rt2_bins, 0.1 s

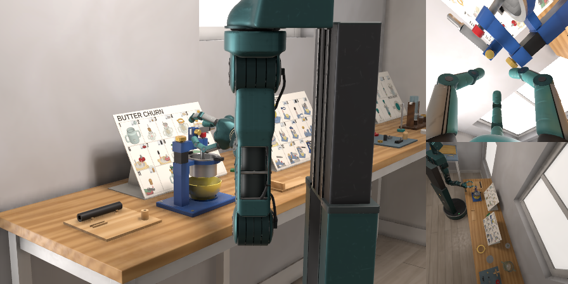R 196 -414 262, 74 -67 0, 66 73 -19, 52, tips 0 -35 152, 30 17 152, -29 17 152. Base. Camera 215 1206 567, -4 -98 -21, -100 4 0

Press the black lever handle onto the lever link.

0 142 135 131 119 134 128 136 128 128 128 128 128 128 128 128 128 128 128 128
